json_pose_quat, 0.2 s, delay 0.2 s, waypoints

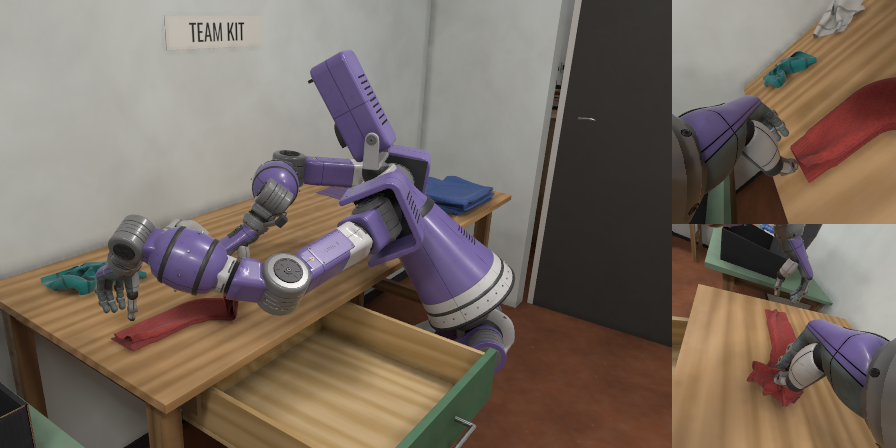R 409 296 882, -3 11 -99, 86 52 3, 1, tips 15 34 125, 21 49 125, 4 50 125, -13 47 122. L 577 469 882, 0 0 -100, -83 55 0, 40, tips 15 -19 124, 21 -74 126, 4 -74 125, -13 -74 121. Base. Camera -70 1446 1491, 19 -92 -35, -98 -21 3
{"right": {"position": [0.409, 0.296, 0.882], "rotation": [0.039, -0.491, -0.870, -0.040], "gripper": 0.001, "thumb": [0.015, 0.034, 0.125], "index": [0.021, 0.049, 0.125], "middle": [0.004, 0.050, 0.125], "ring": [-0.013, 0.047, 0.122]}, "left": {"position": [0.577, 0.469, 0.882], "rotation": [0.001, 0.473, -0.881, -0.001], "gripper": 0.040, "thumb": [0.015, -0.019, 0.124], "index": [0.021, -0.074, 0.126], "middle": [0.004, -0.074, 0.125], "ring": [-0.013, -0.074, 0.121]}, "base": [0.000, 0.000, 0.000]}

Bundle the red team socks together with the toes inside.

{"right": {"position": [0.444, 0.312, 0.872], "rotation": [0.059, -0.466, -0.881, -0.056], "gripper": 0.000, "thumb": [0.020, 0.070, 0.107], "index": [0.018, 0.028, 0.114], "middle": [0.005, 0.041, 0.119]}, "left": {"position": [0.578, 0.468, 0.881], "rotation": [0.001, 0.477, -0.879, -0.001], "thumb": [0.015, -0.019, 0.125]}}
